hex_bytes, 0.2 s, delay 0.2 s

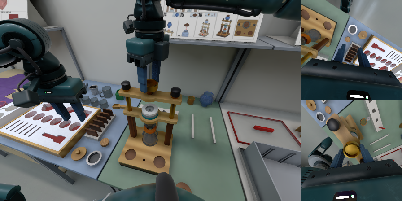R -3 168 288, 0 100 0, 58 0 81, 49. L -231 252 233, -1 100 0, -100 -1 2, 38. Base. Head 6 39. Camera 1276, 0 63 78, 100 0 0

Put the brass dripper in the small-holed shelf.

8017FE83D800800800A56800800800800800800A83800800800800800
